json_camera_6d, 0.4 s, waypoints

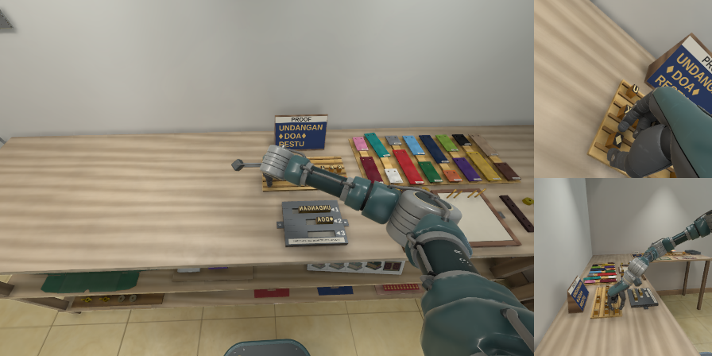R 8 4 782, 0 63 78, -3 -78 63, 13, tips 15 27 125, 15 67 125, 6 43 74, -10 40 66, -22 40 59. Base. Camera 651, 0 -62 -78
{"arm": {"position": [0.008, 0.004, 0.782], "rotation": [-1.000, 0.022, -0.017, -0.028, -0.778, 0.628], "gripper": 0.013, "thumb": [0.015, 0.027, 0.125], "index": [0.015, 0.067, 0.125], "middle": [0.006, 0.043, 0.074], "ring": [-0.010, 0.040, 0.066], "little": [-0.022, 0.040, 0.059]}, "base": [0.000, 0.000, 0.000]}

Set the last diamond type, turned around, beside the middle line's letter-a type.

{"arm": {"position": [0.007, 0.005, 0.783], "rotation": [-1.000, 0.022, -0.017, -0.028, -0.780, 0.625], "gripper": 0.007, "thumb": [0.015, 0.033, 0.125], "index": [0.015, 0.064, 0.126], "middle": [0.006, 0.043, 0.074], "ring": [-0.010, 0.041, 0.065], "little": [-0.021, 0.040, 0.059]}, "base": [0.000, 0.000, 0.000]}
